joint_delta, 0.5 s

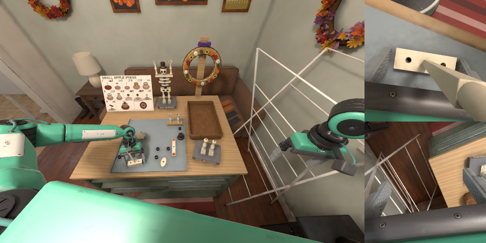R joints -23 123 19 136 107 -64 54, 389 -323 345, 0 0 -100, 0 100 0, 110. L joints 65 62 -105 98 -83 70 -125, 398 360 28, -43 -18 -88, -40 92 1, 99. Torso joints 730. Base. Head 11 47. Camera 133 15 746, 67 13 -73, 19 -98 0

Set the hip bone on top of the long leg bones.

L500498500498500502496472 B500500500 E500500
